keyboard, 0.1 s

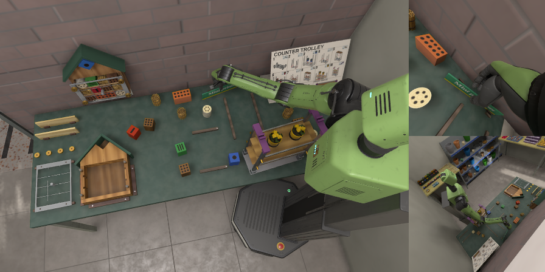R 71 1239 802, 17 98 -6, -41 12 90, 20, tips 15 29 124, 24 64 126, 6 64 125, -10 40 66. Base. Camera 1381, -1 92 38, 100 1 0

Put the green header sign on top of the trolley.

> d12 f8 w12 i2 j2
